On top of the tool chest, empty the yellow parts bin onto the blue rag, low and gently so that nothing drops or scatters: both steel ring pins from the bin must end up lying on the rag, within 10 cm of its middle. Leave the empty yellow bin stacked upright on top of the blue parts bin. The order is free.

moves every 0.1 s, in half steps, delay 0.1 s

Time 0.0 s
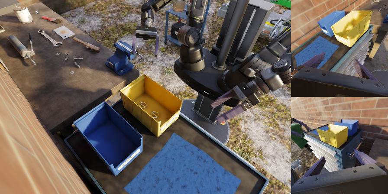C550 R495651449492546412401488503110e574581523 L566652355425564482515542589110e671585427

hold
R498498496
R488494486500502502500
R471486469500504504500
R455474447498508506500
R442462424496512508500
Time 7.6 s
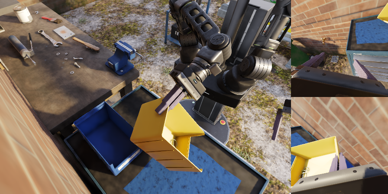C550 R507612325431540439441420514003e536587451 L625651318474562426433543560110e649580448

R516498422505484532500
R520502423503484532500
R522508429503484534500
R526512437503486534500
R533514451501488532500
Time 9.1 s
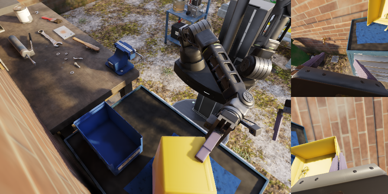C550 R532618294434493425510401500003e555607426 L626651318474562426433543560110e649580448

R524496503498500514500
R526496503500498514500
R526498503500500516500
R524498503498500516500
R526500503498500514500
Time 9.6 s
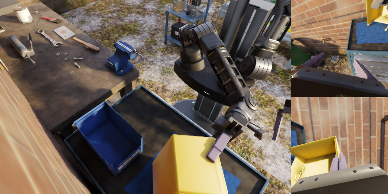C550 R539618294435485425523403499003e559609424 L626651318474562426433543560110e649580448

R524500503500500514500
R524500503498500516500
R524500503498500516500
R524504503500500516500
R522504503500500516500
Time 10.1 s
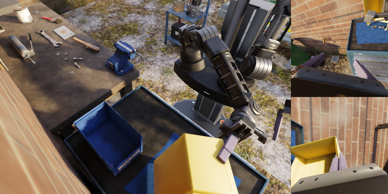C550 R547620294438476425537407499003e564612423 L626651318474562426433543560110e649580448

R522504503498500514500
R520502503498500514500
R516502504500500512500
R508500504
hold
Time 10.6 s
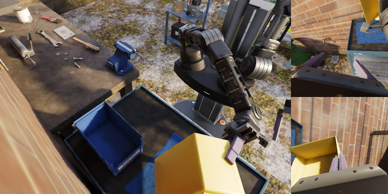C550 R551622294440471425545411499003e567614422 L626651318474562426433543560110e649580448

R500496502498500504500
hold
hold
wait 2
R500494506 L500496504
hold
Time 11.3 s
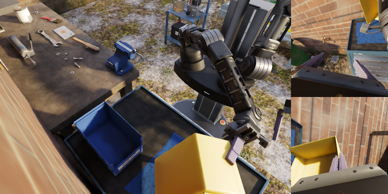C550 R551622294441470425546411499003e567615421 L626651318474562426433543560110e649580448

R500494506 L500496504
hold
hold
R492488504500502498500
R482482506500504494500
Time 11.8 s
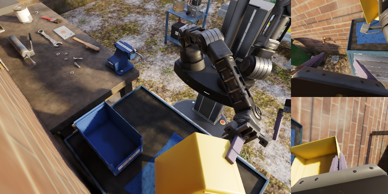C550 R551621295441470425546411499003e567614422 L626650318474562426433543560110e649581449

R468472511498504488500
R458466513498506482500 L498498504
R446458515497508476500
R438454518497508472500
R433458520495506470500
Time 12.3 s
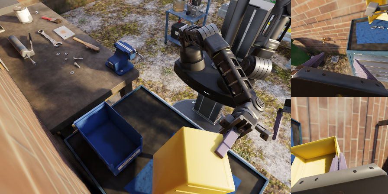C550 R542614297432481429530405498003e563609424 L625650318474562426433543560110e649581449

R433464520495504470500
R435470520495502468500
R437472520495500468500
R437476520495500468500
R439480522495502468500
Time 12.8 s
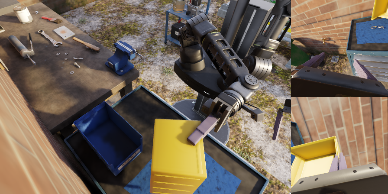C550 R522605302427504431493400501003e550600432 L626650318474562426433543560110e649581449

R439482522495502468500
R439486522495502466500
R439488526495502466500
R443488530495504468500
R443490532495508468500
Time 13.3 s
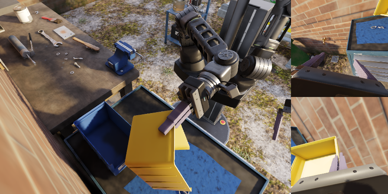C550 R506603307431525432463407504003e541597437 L625650318474562426433543560110e649581449

R445492534493510468500
R445496540491510468500
R447498545493512468500
R449500549493516468500
R453498551491518470500
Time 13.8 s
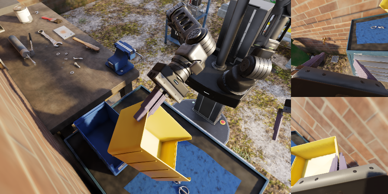C550 R491602316436543436436424513003e533595442 L625650318474562426433543560110e649581449

R455500551489518472500
R457502551489518472500
R457504549489520472500
R455504547489522472500
R453506545487524474500
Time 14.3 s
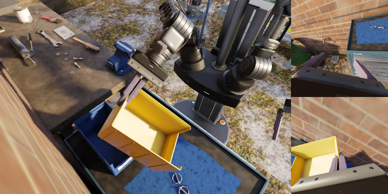C550 R478603330440555442421447531003e526593449 L625650318474562426433543560110e649581449

R449508543485524476500
R449512543487524476500
R447514541485524476500
R443516542483524476500
R441522546483522476500
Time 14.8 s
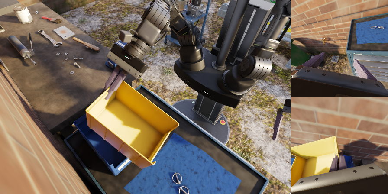C550 R462608342441563449422474557003e519594455 L625650318474562426433543560110e649581449

R439532550481522479500
R437540552481520481500
R443540548486516484500
R455534539488512486500
R471524529490508490500
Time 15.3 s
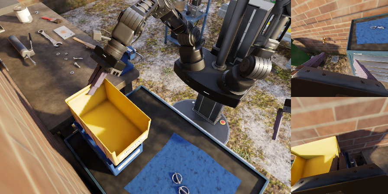C550 R447617353443565450431495572003e513593465 L625650318474562426433543560110e649581449

R483514520492504494500
R492504510496502496500
R498498504
hold
hold
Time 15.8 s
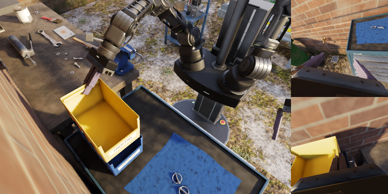C550 R441622358445566449434502575003e511593469 L625650318474562426433543560110e649581449

R504496502496500498500
hold
R502498502
R500502502
R500506502
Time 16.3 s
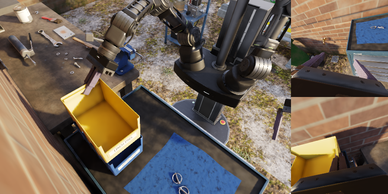C550 R442622358445566449434503575003e511593469 L625650318474562426433543560110e649581449

R502508502
R502508502
R502506502
R502502502
hold
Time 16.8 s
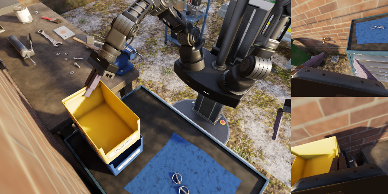C550 R442625358445566449434503575003e511593470 L625650318474562426433543560110e649581449

hold
R502496502
hold
L502498502
hold
R502498502500500500521
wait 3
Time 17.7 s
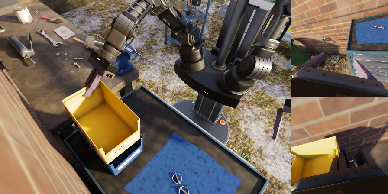C550 R442625358445566449434503575005e511593470 L625650318474562426433543560110e649581449

hold
hold
R502496504500500500521
R506488506
R512478510500500500530
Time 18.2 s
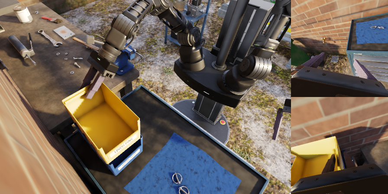C550 R442624358445566449434503575042e511592470 L625650318474562426433543560110e649581449

R518462517
R525448525500500500530
R533436531
R539432537500500500530
R543432541
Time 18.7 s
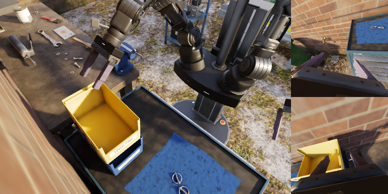C550 R449609365445566449434503575087e516587476 L625650318474562426433543560110e649581449

R541436541500500500523
R539448537
R533462531
R521476521
R512486514
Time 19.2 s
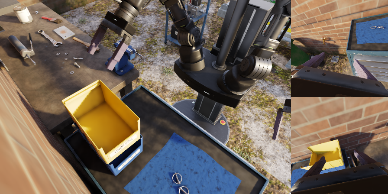C550 R458597373445565449434503575110e522582483 L626650318474562426433543560110e649581449

R506494506
hold
hold
R502498502
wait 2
R502500500
hold
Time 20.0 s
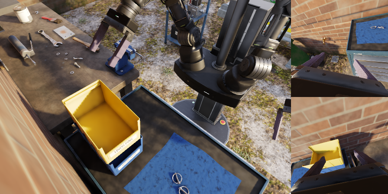C550 R460596374445566449434503575110e523582484 L626650318474562426433543560110e649581449

hold
hold
hold
hold
hold
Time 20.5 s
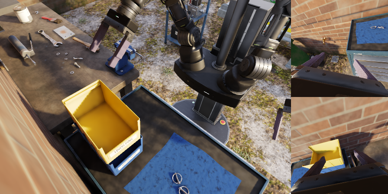C550 R460596374445566449434503575110e523582484 L626650318474562426433543560110e649581449

hold
hold
hold
hold
hold
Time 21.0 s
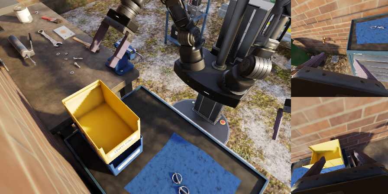C550 R460596374445566449434503575110e523582484 L626650318474562426433543560110e649581449

done
